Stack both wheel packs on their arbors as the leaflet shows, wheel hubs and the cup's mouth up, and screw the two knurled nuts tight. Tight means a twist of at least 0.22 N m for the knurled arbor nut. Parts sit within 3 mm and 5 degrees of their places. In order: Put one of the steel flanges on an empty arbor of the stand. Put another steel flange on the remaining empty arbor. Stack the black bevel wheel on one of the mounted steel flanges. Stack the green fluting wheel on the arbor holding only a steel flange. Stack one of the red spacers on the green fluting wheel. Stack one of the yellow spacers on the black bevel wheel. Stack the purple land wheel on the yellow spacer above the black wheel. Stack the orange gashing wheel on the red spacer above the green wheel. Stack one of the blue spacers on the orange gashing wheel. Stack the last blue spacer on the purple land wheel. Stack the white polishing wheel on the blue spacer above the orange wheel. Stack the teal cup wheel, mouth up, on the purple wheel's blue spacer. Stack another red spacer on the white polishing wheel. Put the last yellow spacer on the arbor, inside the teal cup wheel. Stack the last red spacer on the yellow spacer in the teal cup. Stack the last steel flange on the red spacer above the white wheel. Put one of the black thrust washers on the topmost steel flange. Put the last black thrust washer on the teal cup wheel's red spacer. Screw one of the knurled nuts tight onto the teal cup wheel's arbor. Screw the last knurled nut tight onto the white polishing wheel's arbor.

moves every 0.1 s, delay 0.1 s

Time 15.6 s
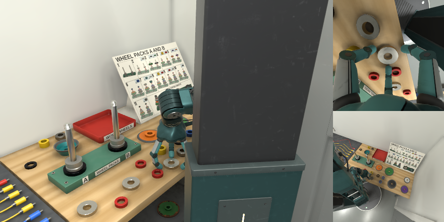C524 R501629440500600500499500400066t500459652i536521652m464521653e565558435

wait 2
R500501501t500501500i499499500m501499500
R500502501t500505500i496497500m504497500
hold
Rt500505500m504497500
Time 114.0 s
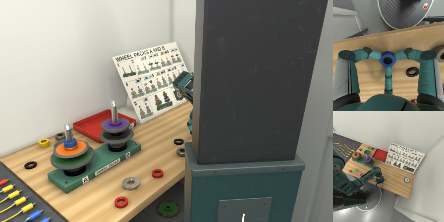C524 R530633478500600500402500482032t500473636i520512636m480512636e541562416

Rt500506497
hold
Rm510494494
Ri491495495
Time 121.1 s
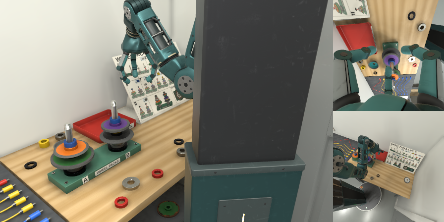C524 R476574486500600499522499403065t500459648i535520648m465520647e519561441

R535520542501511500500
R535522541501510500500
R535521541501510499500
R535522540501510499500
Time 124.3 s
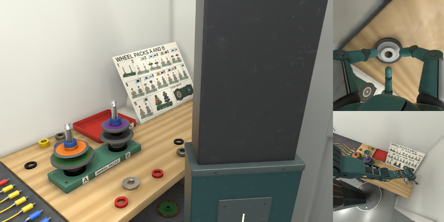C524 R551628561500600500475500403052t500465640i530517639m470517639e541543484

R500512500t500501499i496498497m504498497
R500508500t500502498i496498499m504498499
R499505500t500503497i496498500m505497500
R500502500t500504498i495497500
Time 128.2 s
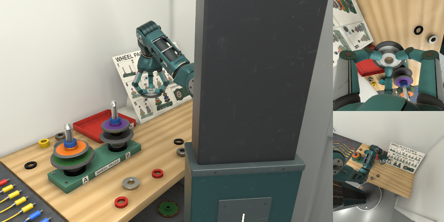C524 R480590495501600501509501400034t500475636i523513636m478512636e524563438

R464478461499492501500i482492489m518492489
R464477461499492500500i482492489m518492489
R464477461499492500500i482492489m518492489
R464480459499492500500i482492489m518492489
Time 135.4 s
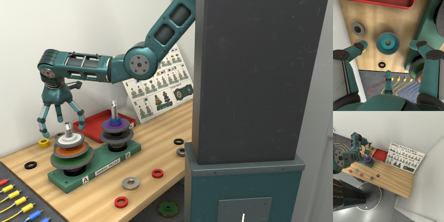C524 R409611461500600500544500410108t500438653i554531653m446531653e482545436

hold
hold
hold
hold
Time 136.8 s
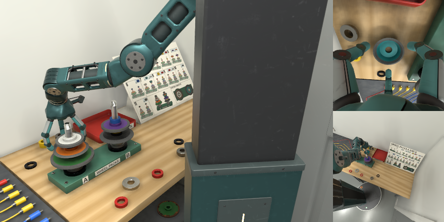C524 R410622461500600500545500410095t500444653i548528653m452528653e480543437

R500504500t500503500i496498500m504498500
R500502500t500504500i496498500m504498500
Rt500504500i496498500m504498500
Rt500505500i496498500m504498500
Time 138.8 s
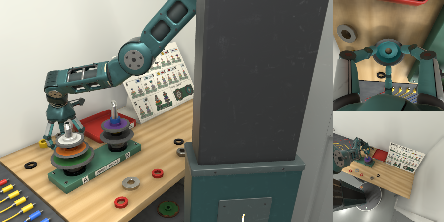C524 R410623461500600500545500410065t500461652i536521652m464521652e479542437

R500501500t500510498i483490496
R500494500
R501485500500499500500
R502469500500496500500
R505458500500494500500
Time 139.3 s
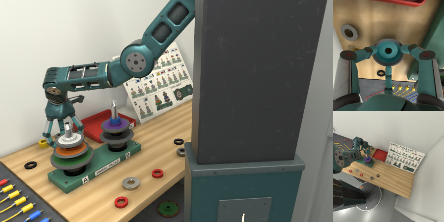C524 R410617461500600500546500411065t500461652i536521653m464521652e482545436

R508451499500492500500
R511453498500491500500
R511461498500492500500
R510469498500493499500
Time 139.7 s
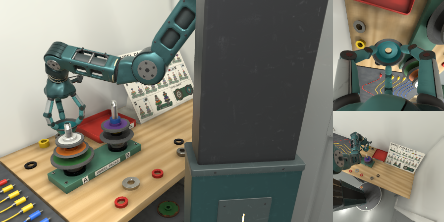C524 R414598461499600500556501417065t500461652i536521653m464521652e489550436

R511469498500495499500
R514463498500496500500
R520456497499496500500
R525453497499495499500
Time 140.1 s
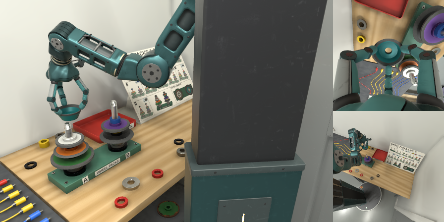C524 R419584460499600500562501421064t500461652i536521653m464521652e491551436

R532456497500494499500
R537462497500493499500
R543473497500493499500
R547484497500493499500
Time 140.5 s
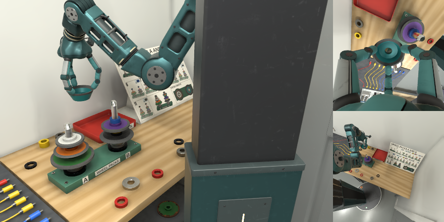C524 R434568459499600500569501427064t500461652i536521653m464521652e496554436

R549495497499493499500
R547502498499494499500
R537507499500496499500
R524509500500497500500
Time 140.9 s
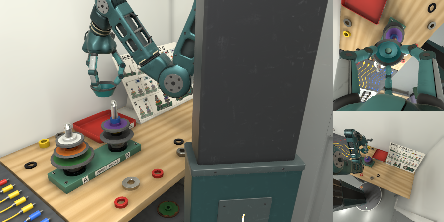C524 R452568458500600500574500433064t500461652i536521653m464521652e509559436

R510506500
R503502500
R499500500500501499500
hold
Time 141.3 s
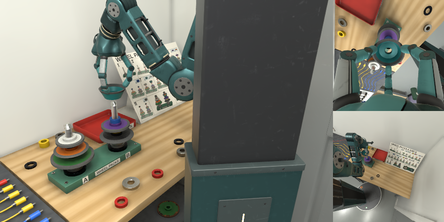C524 R455569458500600500575500434064t500461652i536521653m464521652e512560435

hold
R501505500
R502511500
R501515500
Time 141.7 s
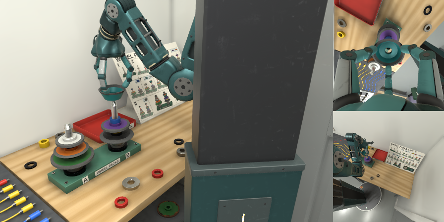C524 R455572458500600500575500434064t500461652i536521653m464521652e513561435

R500515500
R500517500
R500520500
R500524500
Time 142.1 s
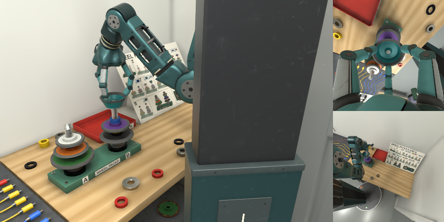C524 R455579458500600500575500434064t500461652i536521653m464521652e518562433

R501524500
R501519500
R500512500
R500506500
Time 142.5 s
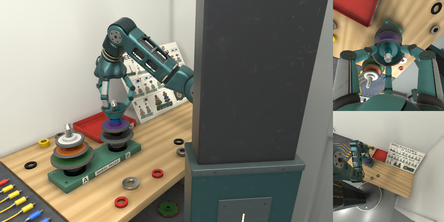C524 R455587458500600500575500434064t500461652i536521653m464521652e523563432

hold
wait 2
Rt500507498i486492495m514492496
R500498500t500498500i496498499m504498499
Rt500487501i508505500m492505501
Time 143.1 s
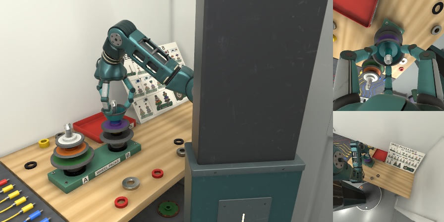C524 R455587458500600500575500434065t500461652i536521653m464521652e524563432

Rt500483501i513507500m488507501
Ri514508500m486508500
Ri508505500m492504500
R500497500i503502500
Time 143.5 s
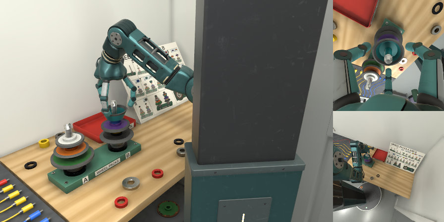C524 R455587458500600500575500434095t500445653i548528653m452528653e523563432

R500493500
R500490500
R500489500m501500500
R500493500
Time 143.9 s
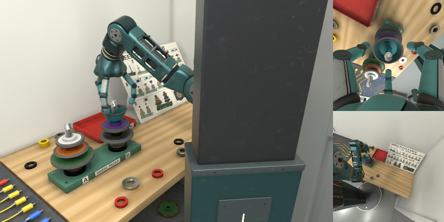C524 R455584458500600500575500434096t500444653i549528653m451528653e522563432

R500497500
hold
hold
R500496496500498500500t500505500i496498500m504498500
R500492490500496500500t500510500i491495500m509495500
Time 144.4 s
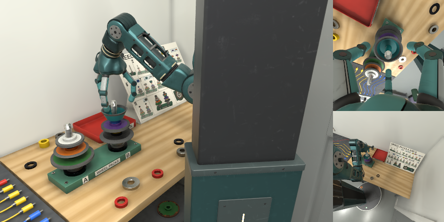C524 R455582458500600500576500435094t500445653i548528653m452528653e521562433

R500491476500493500500t500511500i490494500m510494500
R500494463500489500500t500512500i490494500m510494500
R501499451500485500500t500502499i498499499m503499499
R501502445500483500500t500507498i491495498m509495498
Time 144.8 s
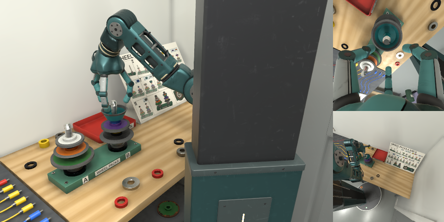C524 R456580444500600501584500446069t500458653i538522653m463522653e523563430

R502506443499482500500t500503500i496498500m504498500
R503510445499482500500t500504500i495497500m505497500
R505518447499483500500t500509499i490494498m510494498
R507524450499484500500t500500501i500500501m499500500
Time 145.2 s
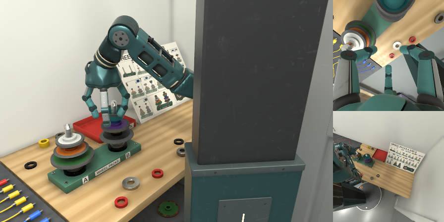C524 R457584422500600501595500469056t500463652i531518652m469518652e528563427

R509530458499486500500t500498501i502501501
R510533467499489500500i505503501
R510530477499491500500t500498500
R508526483499492500500
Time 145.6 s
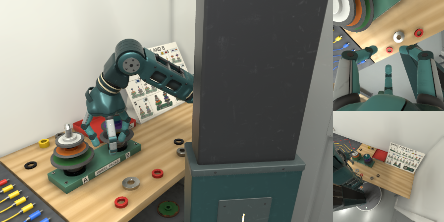C524 R462596407500600501599500485060t500461653i533519652m467519652e535564429

R508530482499491500500
R509537479499490500500
R510541479499490500500
R509541481499490500500
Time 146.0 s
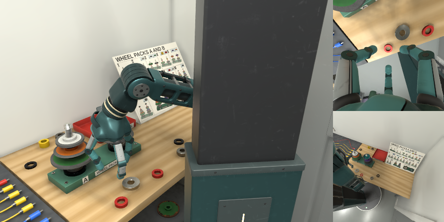C524 R465610400500600501600500499061t500461653i534519652m467519652e539563431

R507533487499493500500
R504523493
R501512498499499501500
hold
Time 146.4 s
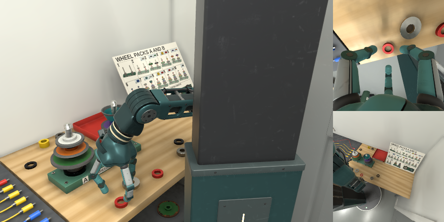C524 R467621396500600500600500505061t500461653i534519652m467519652e540563432

hold
hold
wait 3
R500506500t500506500i496498500m504498500
R499512500
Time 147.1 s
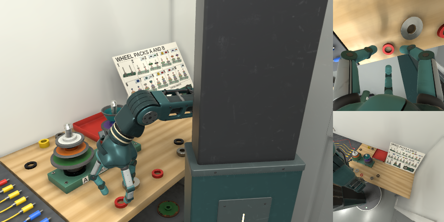C524 R467621396500600500600500505061t500461653i533519652m467519652e541563433

R499516500t500506500i496498500m504498500
R499515500t500506500i496498500m504498500
R500513500t500506500i496498500m504498500
R500510500t500506500i496498500m504498500
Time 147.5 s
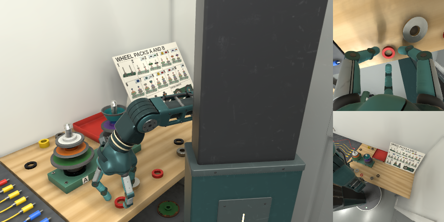C524 R467627396500600500600500505048t500469653i529517652m471517652e540563432

R500507500t500506500i496498500m504498500
R500504500t500506500i496498500m504498500
Rt500506500i496498500m504498500
Rt500506500i496498500m504498500
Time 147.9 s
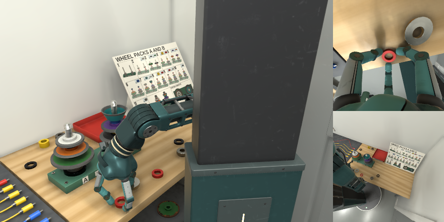C524 R467629396500600500600500505036t500477653i524514652m476514652e540563432

Rt500506500i496498500m504498500
Rt500504498i496498498m504498498
Rt500509495i488493494m512493494
Rt500515492i481489490m519489490
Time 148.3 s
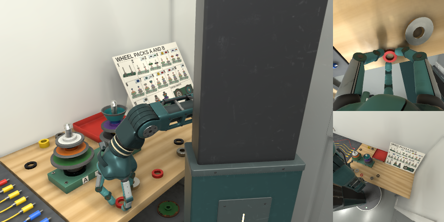C524 R467629396499600500600501505032t500480653i523513652m477513652e540563432

R501501500t500516492i480489490m520488490
Rt500515493
hold
hold
R500493500
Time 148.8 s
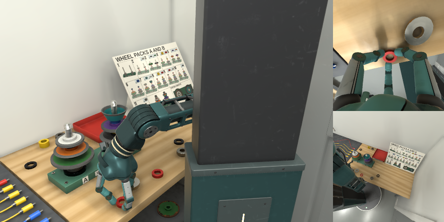C524 R467630396500600500600500505030t500481652i522512652m478513652e540563432

R499484501
R496472503500502500500
R492464505500504500500
R488456508500506500500
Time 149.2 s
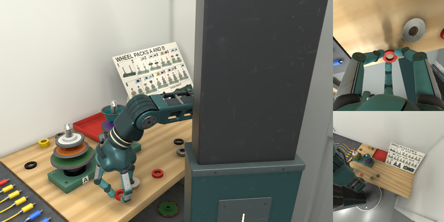C524 R466620397500600500600500503030t500481652i522512652m478513652e540563432

R485451511501508500500
R483448512501508499500
R482447511500508499500
R481448512500507500500
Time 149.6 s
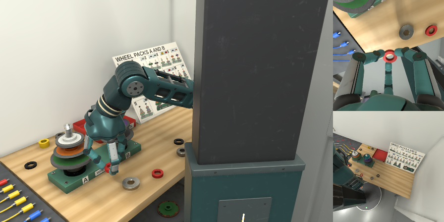C524 R459599401500600500600500492030t500481652i522512652m478513652e532564428

R479451514501505500500
R474458518501505499500
R469466522500505499500
R464477529500506500500
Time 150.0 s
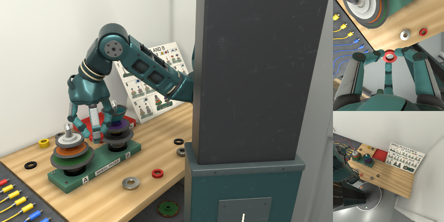C524 R449581408500600500599500484030t500481652i522512652m478513652e517562423

R461487533501506500500
R461496535501506500500i480490490m520489490
R464501533500505500500i480490490m520489490
R473504525500504501500i480490490m520490490
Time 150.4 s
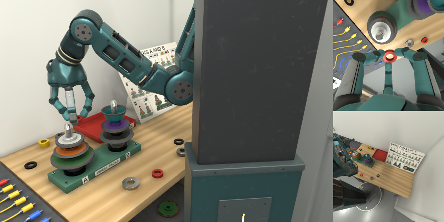C524 R433578422501600500597499476029t500481652i522512652m478513652e504558425

R482505516500503501500i480490490m520490490
R492504507i480490491m520490490
Ri480490491m520490490
Rt500514494i480490491m520490490
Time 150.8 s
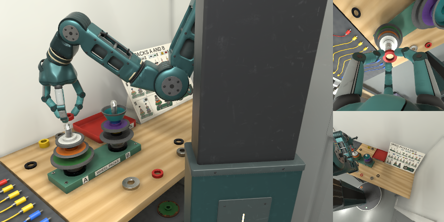C524 R428580426500600500597500474029t500481652i522512652m478513652e501557426

R501500500i480490490m520490490
R500501501i480490490m520490490
R498506501i480491490m520490490
R497512501t500514493i480491490m521490490
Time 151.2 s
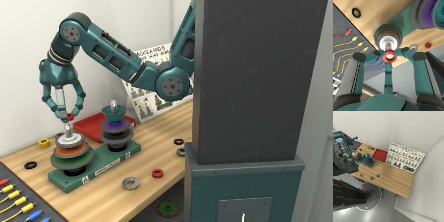C524 R428581426500600500597500474030t500481652i522512652m478513652e501557426

R497515501i480491490m521490490
R499516500i480491490m521490490
R500518500i480491490m521490490
R501520500i480491490m521490490
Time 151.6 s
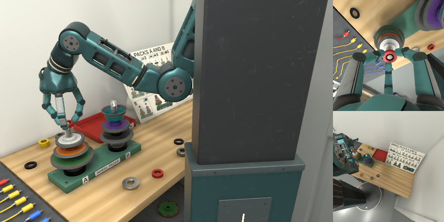C524 R427587426500600500597500474029t500481652i522512652m478513652e503558426

R501518500i480491490m521490490
R500513500i480491490m521490490
R500507500i480491490m521490490
Ri479491490m521490490
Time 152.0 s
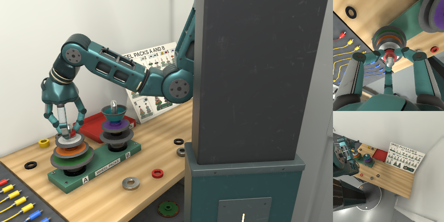C524 R427593426500600500597500474029t500481652i521512652m478513652e506558427

Ri479491490m521490490
Ri479491490m521490490
Rt500510495i484493493m516492493
R500499500t500504499i494498498m506497498
R500497500t500499500i501500500m499500500
R500490500t500499500
R500482500t500498500i501501500m499501500
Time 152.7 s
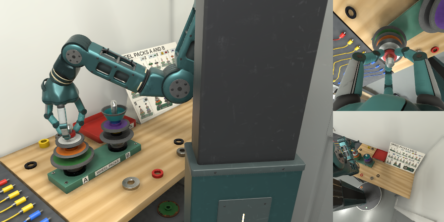C524 R427592426500600500597500474033t500479652i523513652m477513652e505558427

R498476502500501500500t500498500i502501500m498501500
R495473505500503500500t500493500i505503500m495503500
R487469512501508500500t500486500i510506500m490506500
R479466519501512500500t500482500i513508500m486508500
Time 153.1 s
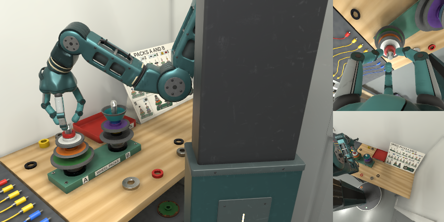C524 R426583427500600500596500471041t500474652i526515652m474515652e499556427

R471469527500515499500t500481500i516509500m484509500
R467476534500515499500t500482500i516509500m484509500
R464486539500516500500t500482500i516509500m484509500
R464496541500516501500t500488500i510506500m490506500
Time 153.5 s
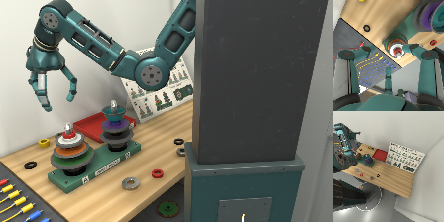C524 R413571439501600500588500452084t500451653i544525653m456526653e483546430

R467508540500516501500i504502500m496502500
R470517539501516500500
R475526534501515500500
R480531527501513501500
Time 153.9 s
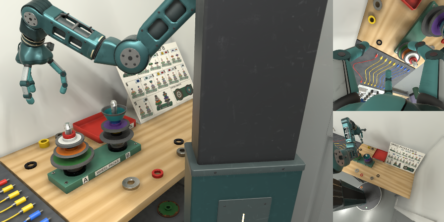C524 R400575455501600500575499433101t500442653i551529653m449530653e473537437

R488529516501508501500
R494522508501504502500
R498512502
R500505500500500501500
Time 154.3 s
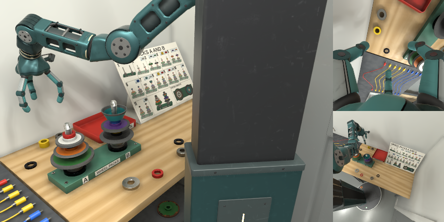C524 R395585461500600500567500426100t500442653i550529653m449529653e472535438

hold
hold
hold
R500504499e500504500
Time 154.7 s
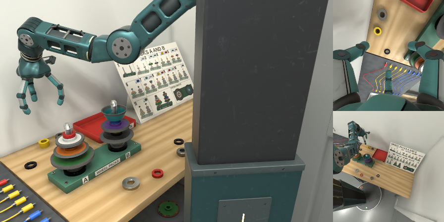C524 R395586461500600500567500426100t500442653i550529653m449529653e472535438

R501510499e500511500
R501518500e500518500
R500524500e500522500
R500528500e500523500
